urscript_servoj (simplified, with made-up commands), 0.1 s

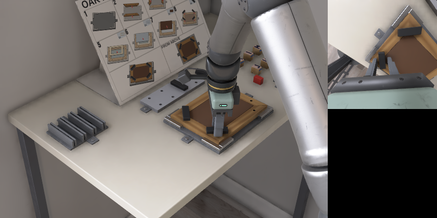R joints 9 35 -23 108 20 41 -89, 477 -225 890, 0 0 -100, 71 -71 0, 30. Torso joints 521. Camera -93 570 1665, 55 -58 -60, -72 -69 0
servoj([0.1574, 0.6095, -0.4053, 1.8934, 0.3561, 0.7123, -1.5548])
rq_move(186)
set_torso([0.521])

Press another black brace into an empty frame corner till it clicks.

servoj([0.1564, 0.6108, -0.4059, 1.8925, 0.3547, 0.7141, -1.5535])
